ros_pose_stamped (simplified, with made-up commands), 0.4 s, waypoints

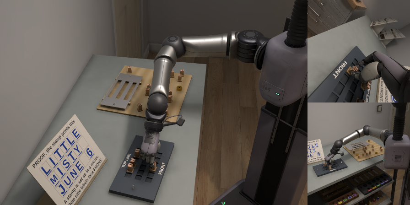R 567 -126 47, 1 1 -100, 84 54 1, 3, tips 14 28 104, 13 50 105, 6 38 52, -8 37 47. Base. Camera 1098 513 935, -51 -61 -61, -77 64 0
pose: {position: {x: 0.5665, y: -0.1257, z: 0.0472}, orientation: {x: 0.479, y: 0.878, z: 0.008, w: 0.001}}
gripper: {position: 0.0035}
thumb: {thumb_x: 0.0137, thumb_y: 0.0276, thumb_z: 0.1044}
index: {index_x: 0.0131, index_y: 0.0498, index_z: 0.1050}
middle: {middle_x: 0.0058, middle_y: 0.0375, middle_z: 0.0524}
ring: {ring_x: -0.0084, ring_y: 0.0366, ring_z: 0.0468}
base: {forward: 0.0000, left: 0.0000, turn_left: 0.000}

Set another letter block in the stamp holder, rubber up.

pose: {position: {x: 0.5665, y: -0.1260, z: 0.0398}, orientation: {x: 0.479, y: 0.878, z: 0.007, w: 0.001}}
gripper: {position: 0.0000}
thumb: {thumb_x: 0.0148, thumb_y: 0.0415, thumb_z: 0.0995}
index: {index_x: 0.0151, index_y: 0.0370, index_z: 0.1002}
middle: {middle_x: 0.0057, middle_y: 0.0375, middle_z: 0.0523}
